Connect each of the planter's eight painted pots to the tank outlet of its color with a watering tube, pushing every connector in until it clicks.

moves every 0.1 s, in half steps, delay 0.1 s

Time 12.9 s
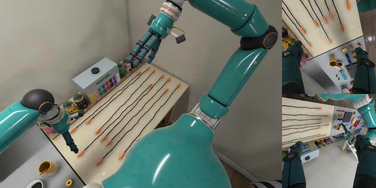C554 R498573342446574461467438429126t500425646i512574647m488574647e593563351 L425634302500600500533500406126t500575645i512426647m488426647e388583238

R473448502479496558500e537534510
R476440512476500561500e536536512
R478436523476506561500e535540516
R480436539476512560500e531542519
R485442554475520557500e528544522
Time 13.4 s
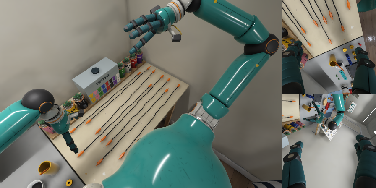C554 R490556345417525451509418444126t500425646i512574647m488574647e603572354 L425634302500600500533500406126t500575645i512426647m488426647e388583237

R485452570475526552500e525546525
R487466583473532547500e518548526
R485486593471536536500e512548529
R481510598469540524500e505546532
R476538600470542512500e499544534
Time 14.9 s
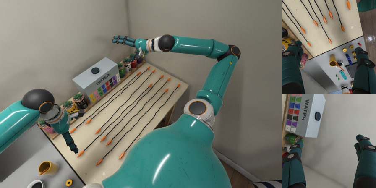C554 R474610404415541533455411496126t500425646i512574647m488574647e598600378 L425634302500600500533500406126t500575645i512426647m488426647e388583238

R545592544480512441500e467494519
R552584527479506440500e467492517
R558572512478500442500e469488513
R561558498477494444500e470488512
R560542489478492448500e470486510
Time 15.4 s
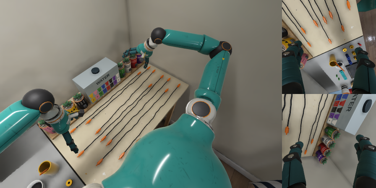C554 R489634412453585524415449513126t500425646i512574647m488574647e589598383 L425634302500600500533500406126t500575645i512426647m488426647e388583238

R560528483476490452500e474482507
R557514480476490456500e473476504
R549502480482492465500e478474500
R538492481487496473500e484476498
R528486483490500481500e491480496
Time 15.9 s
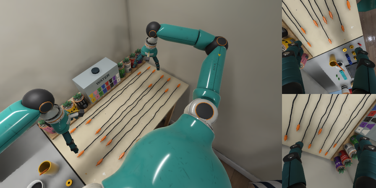C554 R504640407488599503401488512126t500425646i512574647m488574647e583593384 L425634302500600500533500406126t500575645i512426647m488426647e388583238

R521484489494504487500e493482495
R516486491497506490500e496482494
R512488492500506494500e500484494
R508488490501504496500e502488494
R507490492501504496500e500490496
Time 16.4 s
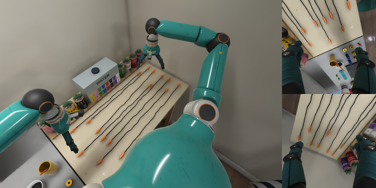C554 R510636404498600500401498516126t500425646i512574647m488574647e582588382 L425634302500600500533500406126t500575645i512426647m488426647e388583238

R506492496501504496500e500492496
R503494497e499494497
R503496499500502500500e501496498
R503498499500502500500
hold
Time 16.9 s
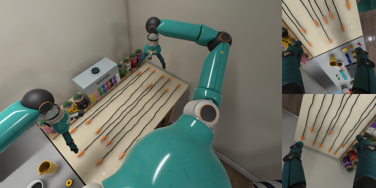C554 R511634403500600500402500518126t500425646i512574647m488574647e582586381 L425634302500600500533500406126t500575645i512426647m488426647e388583238

hold
R498504506500502500500t500502500i500499500m500499500 L497506503500498500500t500498500i500502500m500502500
R496510509500504500500t500510500i500490500m500490500 L493512506500496500500t500490500i500510500m500510500
R494516515500506500500t500512500i500488500m500488500 L491516507500494500500t500488500i500512500m500512500
R493520517500508500500t500511500i500489500m500489500 L488520508500492500500t500489500i500511500m500511500
R495526519500508500500t500508499i500490499m500490499 L487524512500492500500t500492500i500511500m500511500
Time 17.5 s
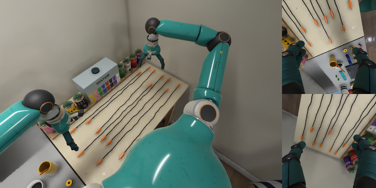C554 R510636404500600500402500521114t500434646i512565647m488565647e581586382 L424636303500600500536500407115t500567646i512435647m488435647e388584238

R492528525500510500500t500506500i500489500m500489500 L483528515500490500500t500494500i500511500m500511500
R491532529500512500500t500505500i500489500m500489500 L481532516500488500500t500495500i500511500m500511500
R490536530500514500500t500506500i500488500m500488500 L478538517500486500500t500494500i500511500m500511500
R489542534500516500500t500507500i500489496m500489496 L477542521500486500500t500493500i500511496m500511496
R487544538500516500500t500508500i500489492m500489492 L476544523502484501500t500492500i500511492m500511492
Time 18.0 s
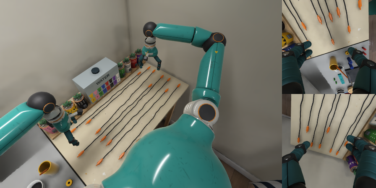C554 R508644411500600500405500531088t500444646i512549647m488549647e578588384 L419644307500600500546500411088t500556646i512451647m488451647e386587240

R486548542500516500500t500508500i500487485m500487485 L473548524502482501500t500492499i500513485m500513485
R486548542502518501500t500509496i500488487m500488487e472508511 L471548523500482500500t500491496i500512487m500512487
R486548540502518501500t500509493i500489492m500489492 L471548523500482500500t500491493i500511491m500511491
R486546540500518500500t500509490i500490497m500490497 L471548523502484501500t500491490i500510497m500510497e497512518
R488548541500516500500t500513487i500494499m500494499 L474546522502484501500t500487487i500506499m500506499
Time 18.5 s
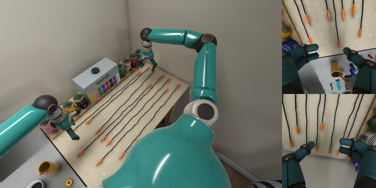C554 R505657423500600500412500547055t500457643i512530631m488530631e570592387 L411657314500600500560499420056t500543643i512470631m488470631e385592245

R487544538502516501500t500511490i500495500m500495500 L474542522500484500500t500489490i500505500m500505500
R489538532502514501500t500508494i500496500m500496500 L477540519500486500500t500492494i500504500m500504500
R491534529500512500500t500505498 L480534518502488501500t500495498
R492530525500512500500t500505500 L483530515502488501500t500495500
R491526522502510501500t500506500 L484526513500490500500t500494500
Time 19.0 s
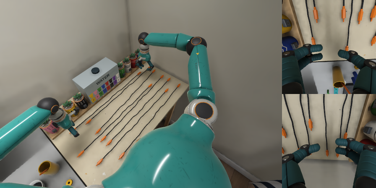C554 R502669432500600499419501559032t500472629i512521631m488521631e562597391 L405669319500600500570500429033t500528629i512479630m488479630e384596249

R493520517502508501500i500499499m500499499 L488522508500492500500
R495516513500506500500t500506498i500497498m500497498 L491516507t500493498i500503499m500503499
R497514512500504500500t500500499i500499500m500499500 L493512506500496500500t500500499i500501500m500501500
R496510509500504500500t500503498i500497499m500497499 L493510506500496500500t500497499i500504499m500504499
R498506506t500499501i500502501m500502501 Lt500501501i500499500m500499500
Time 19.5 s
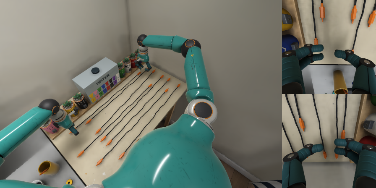C554 R500674437500600500424501564023t500479628i512519629m488519629e558601392 L402674322501600500575499434023t500520628i512481630m488481630e383599252

hold
Ri500502501m500502501 Li500498501m500498501
hold
Rt500496500i500504500m500504500 L500500500t500504500i500495500m500495500
R499504502t500488501i500513501m500513501 L498504499t500513502i500487501m500487501
R497508503t500485508i500520513m500520513 L496508500t500515507i500480512m500480512
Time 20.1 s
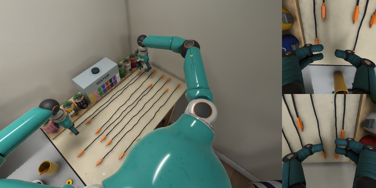C554 R500675438500600500424500565026t500478629i512521631m488521631e557602392 L401675322500600500576500435026t500522629i512479631m488479631e383599252

R496512505t500477516i500524516m500524516 L494512500t500523516i500477516m500477516
R496512505t500482514 L494512500t500518513i500483512m500483512
R496514505i500509505m500509505 L494514500i500491505m500491505
R495516507 L493516502t500504502
R494518509498500499500 L491518501498500499500
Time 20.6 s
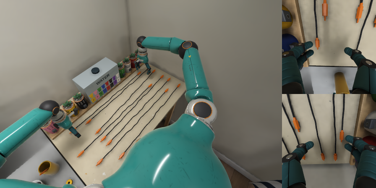C554 R499678439500600500424501565080t500452645i512548646m488548646e555603393 L400678322500600500576500435079t500548645i512452646m488452646e383600252

R494520509t500499499 L491518501t500501500
R495520507 L491518501e500502504
R495518507e482506502 L492516499e501502503
R495516507 L494512500e499504502
R493512506 L493512502e499504502
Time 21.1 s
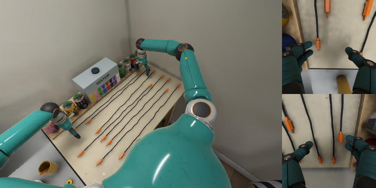C554 R498683441501600499424502565082t500450645i512549647m488549647e551607393 L397683323501600499576499435082t500550645i512451646m488451646e383602253

R496512505 L496512500
R499512504 L496512499
R499514502500500500500 L498514499
R500520500 L500520500
R503520499 L503520499
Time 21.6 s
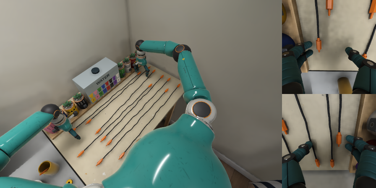C554 R497687442501600499424502565082t500450645i512549647m488549647e549609393 L396686323501600499576499435082t500550646i512451646m488451646e382604254

R506518496 L507518494
R511510489 L513510488
R514502486 L517502485
R517498485 L520498482501500498500
R519498486 L520498482
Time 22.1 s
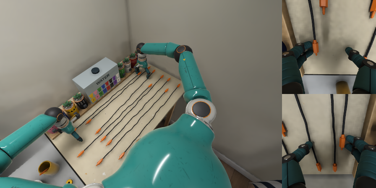C554 R499690440501600499424501565082t500450645i512549647m488549647e552609394 L398690320501600499576499435082t500550646i512451646m488451646e382605253

R515494489 L516494487
R510488491 L512488492
R503478497 L505476498
R497470503 L499470502
R497478503 L497480501
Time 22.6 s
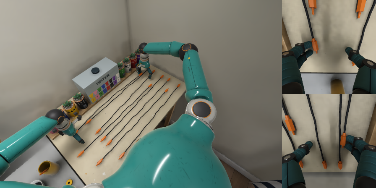C554 R502688438501600499424501565082t500450645i512549647m488549647e557607393 L402687317501600500576499435082t500550646i512451646m488451646e382603250

hold
hold
hold
R502500505t500508497i500492496m500492496 L502500505499500502500t500492496i500509494m500509494
R504500510502500501500t500513491i500488491m500488491 L504500512501500503500t500488491i500513490m500513490
R507502516t500511491i500487488m500487488 L508500518t500489490i500514485m500515485e503494519
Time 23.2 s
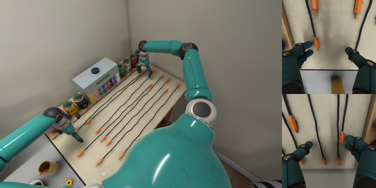C554 R502685439501600499424501565079t500451645i512547646m488547646e557606393 L402684318501600499576499435078t500549645i512454645m488454645e382602250

R510502519503500503500t500509489i500488487m500488487 L511500521503500503500t500490488i500512489m500512489
R510502523504500506500t500510491i500489492m500489492 L515502527504500506500t500490491i500511494m500511494
R515502527504500506500i500490496m500490496 L517504533504500506500i500511498m500510498
R517502533504500506500i500494499m500494499 L519502540505500504500i500505500m500505500
R518502537506500507500t500502499i500494499m500494499 L520502542506500507500t500497500i500505500m500505500
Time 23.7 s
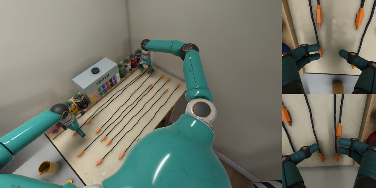C554 R505685444497600502424497565041t500470630i512527631m488527631e558607393 L405685325497600502576503435039t500530630i512474631m488474631e383602257

R518502542508500507500t500503501i500495500m500495500 L522502547508500507500t500495501i500503500
R521502545507500509500t500506501e504506501 L525502551508500507500t500495500i500501500m500501500
R521504545507500509500t500505499i500500499m500500499 L525504551507500509500t500491497i500504498m500504498e516498552
R514506540506500507500t500509497i500496498m500496498 L523506546506500507500t500498500i500501500m500501500
R505516532505500504500t500499500i500499500m500499500 L513514533505500504500t500496498i500506498m500506498
